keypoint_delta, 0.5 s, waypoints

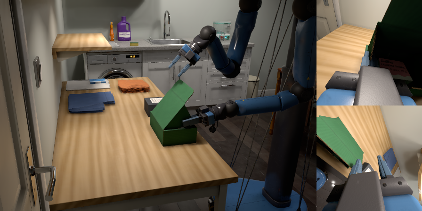R 85 325 1373, -66 75 -10, -75 -64 13, 48. L 125 522 1213, -95 20 -25, -26 -1 97, 6. Base. Camera 626, 0 34 94, 100 -1 0

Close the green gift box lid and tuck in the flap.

R470519484563523521547550472 L499501500503501494500501505 B500500500
